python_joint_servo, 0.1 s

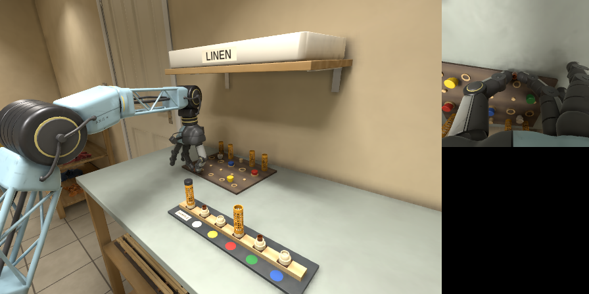R joints -14 22 17 73 -7 85 -78, 683 293 45, 1 0 -100, -31 95 0, 8, tips 0 -18 176, 30 107 170, 0 13 178, -30 106 170. Torso joints 78. Camera 358 -481 416, 48 81 -33, 85 -52 -5
arm.servo_j([-0.238, 0.388, 0.296, 1.275, -0.115, 1.488, -1.359])
arm.gripper.move(0.008)
arm.move_thumb(0.000, -0.018, 0.176)
arm.move_index(0.030, 0.107, 0.170)
arm.move_middle(0.000, 0.013, 0.178)
arm.move_ring(-0.030, 0.106, 0.170)
torso.move(0.078)

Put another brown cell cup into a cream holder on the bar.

arm.servo_j([-0.190, 0.283, 0.279, 1.434, -0.082, 1.430, -1.332])
arm.gripper.move(0.000)
arm.move_thumb(0.000, -0.013, 0.174)
arm.move_index(0.030, 0.099, 0.175)
arm.move_middle(0.000, 0.004, 0.174)
arm.move_ring(-0.030, 0.099, 0.175)
